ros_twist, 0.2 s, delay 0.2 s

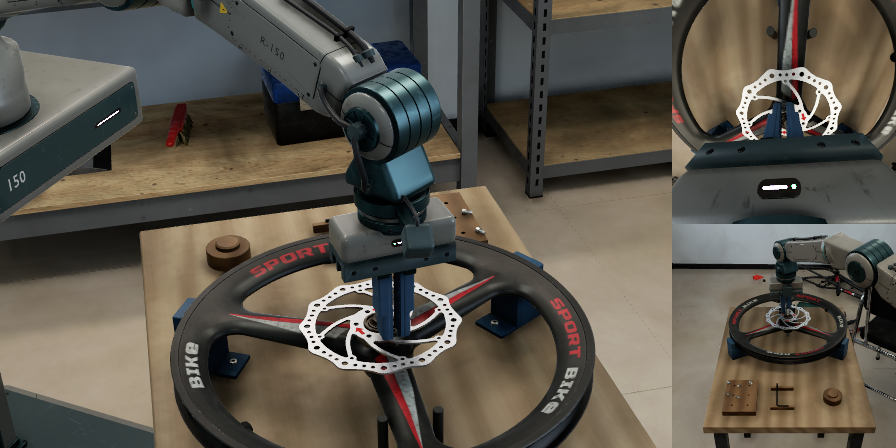R 741 -192 108, -1 0 -100, -74 -68 1, 6. Camera 1099 -1018 745, -39 77 -50, 90 42 -5

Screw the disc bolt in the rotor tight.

twist: {linear: {x: -0.004, y: 0.031, z: 0.101}, angular: {x: 0.00, y: 0.01, z: 0.08}}
gripper: {position: 0.016}
